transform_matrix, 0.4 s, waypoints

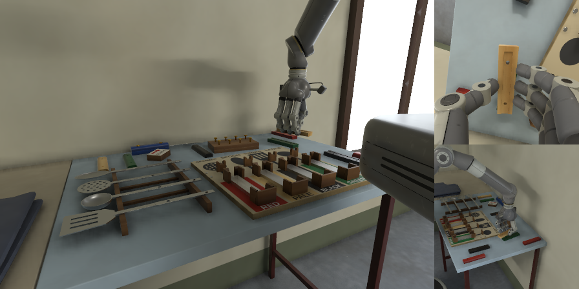R 706 69 73, 1 1 -100, -65 76 0, 24, tips 0 -25 175, 30 23 178, 0 23 178, -30 22 177. Camera -165 371 248, 97 -2 -26, -3 -100 -2
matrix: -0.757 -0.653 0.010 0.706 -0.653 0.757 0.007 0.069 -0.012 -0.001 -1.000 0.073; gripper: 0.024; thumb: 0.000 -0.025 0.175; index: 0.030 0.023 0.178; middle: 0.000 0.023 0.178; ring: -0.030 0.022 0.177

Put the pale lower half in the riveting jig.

matrix: -0.834 -0.551 0.000 0.568 -0.551 0.834 0.005 0.130 -0.002 0.004 -1.000 0.077; gripper: 0.009; thumb: 0.000 -0.012 0.171; index: 0.030 0.016 0.176; middle: 0.000 0.016 0.176; ring: -0.030 0.016 0.176
